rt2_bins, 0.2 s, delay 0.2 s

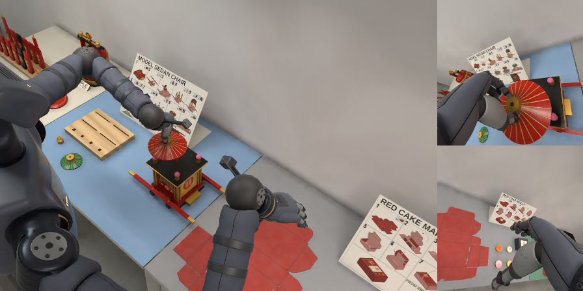R 541 -301 549, 0 0 -100, 100 0 0, 96, tips 15 -12 123, 21 106 124, 4 106 125, -13 107 122, -28 104 102. L 487 237 346, -1 1 -100, -59 -81 0, 14, tips 15 -26 124, 16 -66 125, 7 -45 63, -10 -43 56, -22 -42 51. Camera 160 -680 1353, 34 59 -73, 89 -45 6

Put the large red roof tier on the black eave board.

0 128 128 128 128 128 128 0 128 128 128 128 128 128 128 128 128 128 128 128 128 128 128 137 134 103 128 128 127 255 128 128 128 128 128 128 128 128 128 128 128 128 128 128 128
